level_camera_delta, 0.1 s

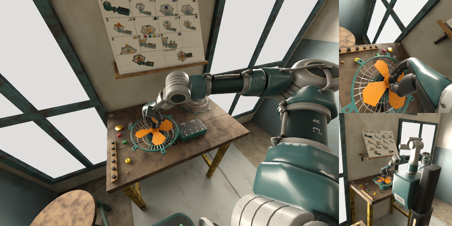R -74 355 337, 0 100 0, -83 1 56, 20, tips 14 28 124, 24 63 126, 7 63 125, -9 40 58, -21 40 53. Base. Head -21 43. Camera 498, -1 66 75, 100 2 0

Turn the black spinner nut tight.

R500501501500547500485t504514497i499493498m500494498r500500500l500501499 B500500500
